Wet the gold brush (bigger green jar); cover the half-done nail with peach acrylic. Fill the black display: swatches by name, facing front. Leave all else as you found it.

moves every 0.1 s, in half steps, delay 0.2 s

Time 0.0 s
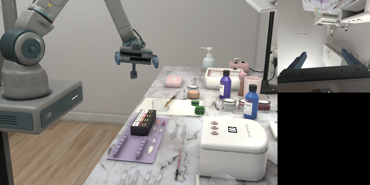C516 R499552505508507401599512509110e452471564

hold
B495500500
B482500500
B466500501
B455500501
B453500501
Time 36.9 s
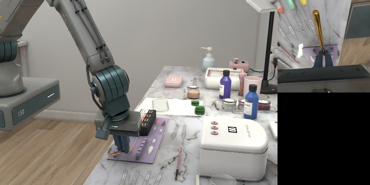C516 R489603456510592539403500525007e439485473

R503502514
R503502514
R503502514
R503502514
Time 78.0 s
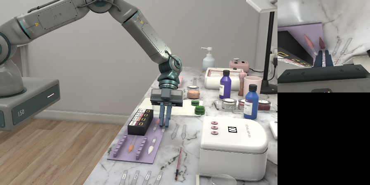C516 R520608511485576437597500477008e467501536

R488434497513518481500
R482442495522526470500
R477452494525532460500
R477462492529536456500
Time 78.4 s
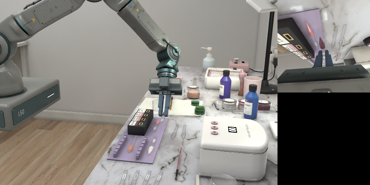C516 R518596510489582443595492469008e459486532

R477472494529536458500
R477478492529536458500
R477480492529536458500
R479482492529536458500
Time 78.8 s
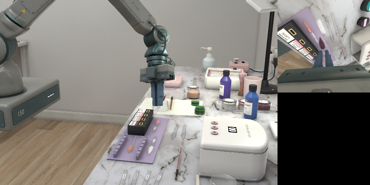C516 R513588509505593462577473442008e446471525

R479486492529536456500
R479490492529536456500
R479490492527534458500
R481494489527534458500
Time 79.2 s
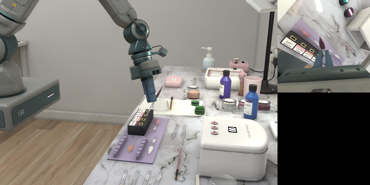C516 R509585507528594478546467418008e434461524

R481496491529536456500
R481496489529536456500
R481498487527534458500
R483504485525532460500
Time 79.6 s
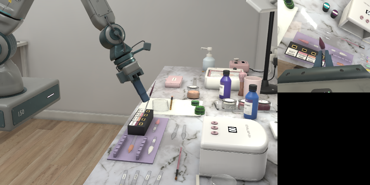C516 R504583505552584486512477403008e431459533

R483506487523530462500
R487508491518524471500
R491506493513516481500
R496504496
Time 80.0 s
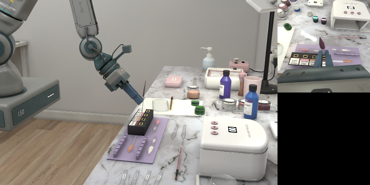C516 R500584502571569486485495401008e435463535

R500502500502502496500
hold
hold
hold
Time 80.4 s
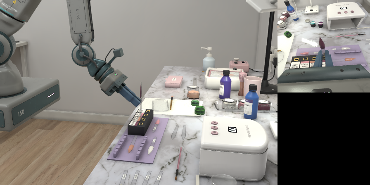C516 R499585501575564484479500402008e437464535

R500504502502500502500
R500508504
R498510504504500500500
R498510504504502500500
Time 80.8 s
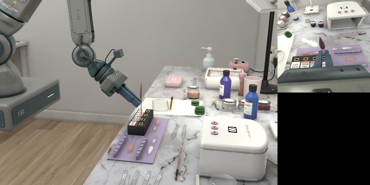C516 R500586502574565485479501402008e438464534

R500512502504502500500
R500512500
R500512498
R500510500
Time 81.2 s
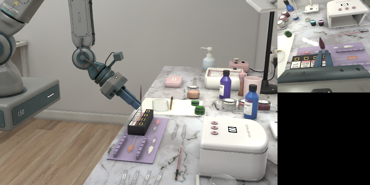C516 R499588502574565486478504402008e440466534

R500510500
R500510500
R500512500
R500512500
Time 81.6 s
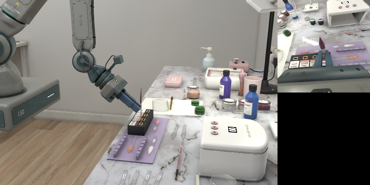C516 R499591502574565486478504402008e443468534

R500510500
R500510500
R500512500
R500510500
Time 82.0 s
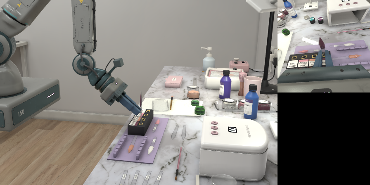C516 R499593502575565486478504402008e445470534

R500506500
hold
hold
R500502500500500500512
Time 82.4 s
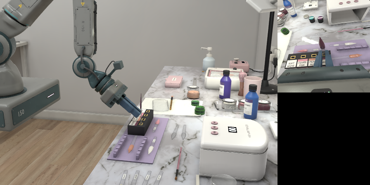C516 R499594502575565486478504402008e446472535

hold
hold
hold
R490496503500500506500
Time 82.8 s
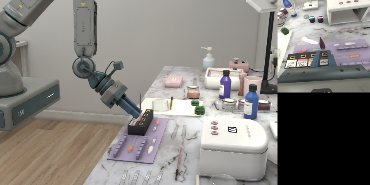C516 R499595502575565486478504402020e447472535

R474492506503500516500
R460482507506500524500
R456474507506500532500
R461472513499492536500
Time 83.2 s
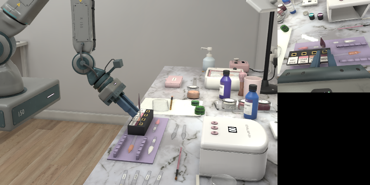C516 R495593503568572487478504403020e440466533

R468474522489478537500
R480482530481466538500
R498492530477458540500
R512500527473456540500
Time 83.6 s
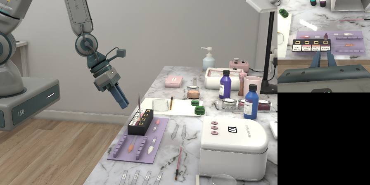C516 R488587508548587490493492401020e426456530

R522504522473456540500
R528506524473456540500
R532508522475456540500
R534512524475456542500
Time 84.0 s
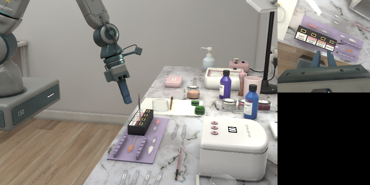C516 R492588513524596483530476408020e429458525

R538514521473456540500
R539516517473456540500
R539516515473456540500
R543516513475456540500
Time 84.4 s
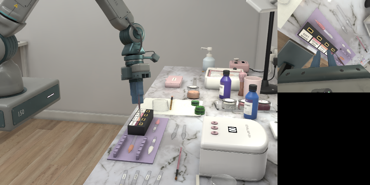C516 R500591518502595469566475429020e443468525

R543518511475456538500
R541522509475458538500
R538522503475460536500
R532522500478466530500
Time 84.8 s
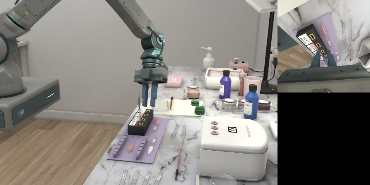C516 R510595520488586450591489459020e456482531

R520518497485476519500
R510510495491486511500
R504504498496494504500
hold
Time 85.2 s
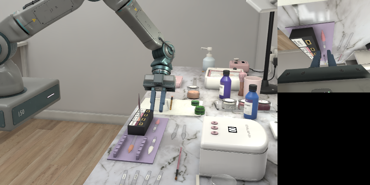C516 R514598520485577438598501478020e462493536

hold
R498500498
R500506494
R503514484500502498500
R502524478500504498500
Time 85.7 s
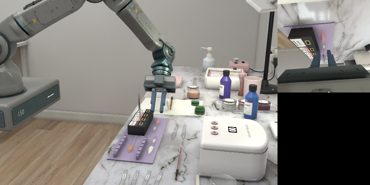C516 R515599520485577437598501479020e463493536

R499530480500502498500
R497530486
R495528488
R497522490
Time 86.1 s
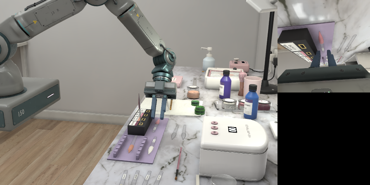C516 R515605516485577437597500477020e465496535

hold
R500504500
R500508502
R500510500
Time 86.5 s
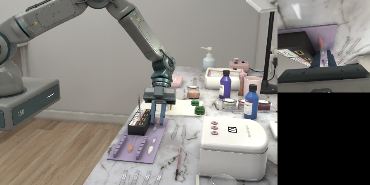C516 R514608514485577437597500477020e465498535

hold
R500504500500500500480
hold
hold
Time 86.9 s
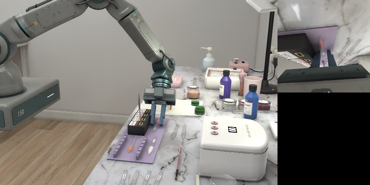C516 R514609515485577437597500477009e466498535

hold
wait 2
R500482498
R498456502502502498500
R488438521505508490500
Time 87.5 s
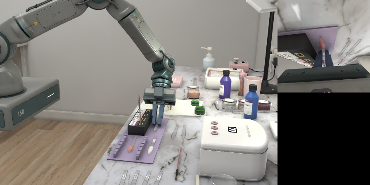C516 R514608514485576437597500477008e465498535

R475436542513516481500
R470442552520526470500
R469452546525532462500
R475464536529536458500
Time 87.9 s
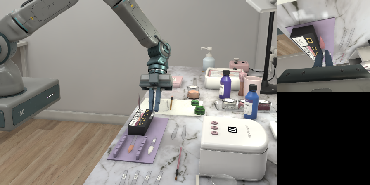C516 R510594522490583446593489466008e456483534

R482472523529536458500
R487478513529536458500
R491480509529536456500
R492484503529536456500
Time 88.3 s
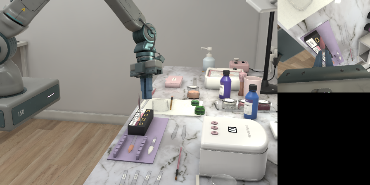C516 R506588528507593465573471438008e443469531

R494486498529536456500
R498488494529536456500
R500490494527534458500
R500496494522528466500
